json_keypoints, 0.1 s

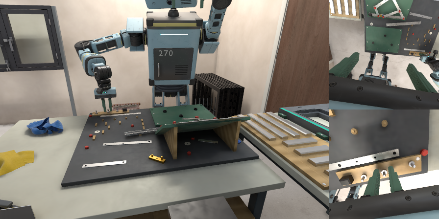R 383 -402 45, -1 0 -100, 14 -99 0, 20. L 483 16 556, 0 0 -100, 0 -100 0, 110. Base. Camera 1396 -143 445, -92 6 -38, 6 100 0
{"right": {"points": [383.2, -402.1, 164.9, 379.7, -381.7, 45.0, 385.5, -421.7, 44.9]}, "left": {"points": [483.0, 16.3, 675.8, 483.2, -48.9, 555.9, 483.0, 81.1, 555.7]}, "base": [0.0, 0.0, 0.000]}

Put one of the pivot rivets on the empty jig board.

{"right": {"points": [382.1, -402.0, 165.0, 381.0, -391.6, 45.0, 383.9, -411.8, 45.0]}}
